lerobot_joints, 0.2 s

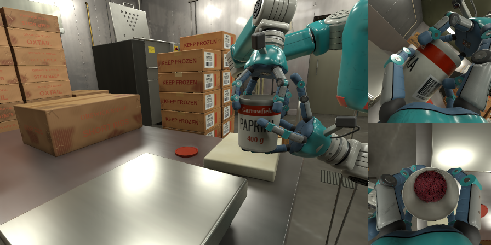R joints 65 37 -49 113 -112 93 -11, 442 -74 240, 25 25 -93, 4 -97 -25, 90, tips 0 -53 123, 51 0 123, 0 51 123, -49 0 123. L joints 9 -2 -49 93 -122 -27 -62, 436 -71 220, 80 -43 42, -38 19 91, 126, tips 0 97 106, 46 0 126, 0 -75 122, -45 0 126. Torso joints 576. Camera 677 294 326, -19 -95 -25, -98 21 -5
{"right_j1.pos": 65.1, "right_j2.pos": 36.9, "right_j3.pos": -48.9, "right_j4.pos": 113.2, "right_j5.pos": -112.3, "right_j6.pos": 93.5, "right_j7.pos": -11.1, "right_grip.pos": 72, "right_thumb_x.pos": 0.0, "right_thumb_y.pos": -53.1, "right_thumb_z.pos": 123.0, "right_index_x.pos": 51.3, "right_index_y.pos": 0.0, "right_index_z.pos": 123.2, "right_middle_x.pos": 0.0, "right_middle_y.pos": 50.7, "right_middle_z.pos": 123.3, "right_ring_x.pos": -48.9, "right_ring_y.pos": 0.0, "right_ring_z.pos": 123.2, "left_j1.pos": 8.6, "left_j2.pos": -2.3, "left_j3.pos": -48.7, "left_j4.pos": 93.4, "left_j5.pos": -121.5, "left_j6.pos": -27.0, "left_j7.pos": -61.8, "left_grip.pos": 100, "left_thumb_x.pos": 0.0, "left_thumb_y.pos": 97.1, "left_thumb_z.pos": 106.0, "left_index_x.pos": 45.8, "left_index_y.pos": 0.0, "left_index_z.pos": 126.3, "left_middle_x.pos": 0.0, "left_middle_y.pos": -75.3, "left_middle_z.pos": 122.2, "left_ring_x.pos": -45.1, "left_ring_y.pos": 0.0, "left_ring_z.pos": 126.3, "t1.pos": 575.9}

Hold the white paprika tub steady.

{"right_j1.pos": 65.4, "right_j2.pos": 36.9, "right_j3.pos": -48.7, "right_j4.pos": 113.4, "right_j5.pos": -112.2, "right_j6.pos": 93.9, "right_j7.pos": -10.0, "right_grip.pos": 86, "right_thumb_x.pos": 0.0, "right_thumb_y.pos": -65.1, "right_thumb_z.pos": 123.0, "right_index_x.pos": 62.4, "right_index_y.pos": 0.0, "right_index_z.pos": 123.2, "right_middle_x.pos": 0.0, "right_middle_y.pos": 62.7, "right_middle_z.pos": 123.3, "right_ring_x.pos": -61.9, "right_ring_y.pos": 0.0, "right_ring_z.pos": 123.2, "left_j1.pos": 8.5, "left_j2.pos": -2.3, "left_j3.pos": -48.7, "left_j4.pos": 93.4, "left_j5.pos": -121.5, "left_j6.pos": -26.9, "left_j7.pos": -62.0, "left_grip.pos": 100, "left_thumb_x.pos": 0.0, "left_thumb_y.pos": 98.3, "left_thumb_z.pos": 105.7, "left_index_x.pos": 28.6, "left_index_y.pos": 0.0, "left_index_z.pos": 124.8, "left_middle_x.pos": 0.0, "left_middle_y.pos": -62.2, "left_middle_z.pos": 126.9, "left_ring_x.pos": -27.4, "left_ring_y.pos": 0.0, "left_ring_z.pos": 124.0, "t1.pos": 576.0}
